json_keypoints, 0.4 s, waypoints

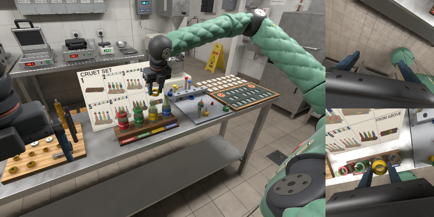R 686 180 1057, 26 -6 -96, -22 -98 0, 41. L 440 647 1143, 0 0 -100, 0 -100 0, 110. Base. Camera 142 589 1402, 65 -54 -54, -64 -77 0
{"right": {"points": [654.9, 187.5, 1172.5, 692.9, 209.9, 1056.8, 679.8, 150.6, 1057.0]}, "left": {"points": [440.3, 647.7, 1263.1, 439.9, 582.5, 1143.2, 439.9, 712.5, 1143.0]}, "base": [0.0, 0.0, 0.000]}

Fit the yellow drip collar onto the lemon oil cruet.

{"right": {"points": [654.1, 199.0, 1148.4, 688.2, 202.6, 1032.9, 683.7, 181.9, 1032.9]}, "left": {"points": [440.4, 646.6, 1263.6, 440.2, 581.5, 1143.7, 440.1, 711.5, 1143.6]}, "base": [0.0, 0.2, 0.000]}
